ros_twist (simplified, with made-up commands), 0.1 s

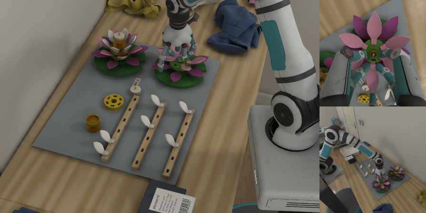R 382 -447 99, -2 -11 -99, 8 99 -11, 73, tips 0 -37 147, 35 -11 147, 9 11 146, -49 68 147, -12 -5 146. Base. Camera 429 962 1246, 0 -71 -71, -100 -3 3

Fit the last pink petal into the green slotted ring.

twist: {linear: {x: 0.001, y: 0.002, z: -0.036}, angular: {x: 0.00, y: 0.00, z: 0.00}}
gripper: {position: 0.071}
thumb: {thumb_x: 0.000, thumb_y: 0.000, thumb_z: 0.000}
index: {index_x: 0.000, index_y: 0.000, index_z: 0.000}
middle: {middle_x: 0.000, middle_y: 0.000, middle_z: 0.000}
ring: {ring_x: 0.000, ring_y: 0.000, ring_z: 0.000}
little: {little_x: 0.000, little_y: 0.000, little_z: 0.000}
cmd_vel: {linear: {x: 0.000, y: 0.000}, angular: {z: 0.00}}
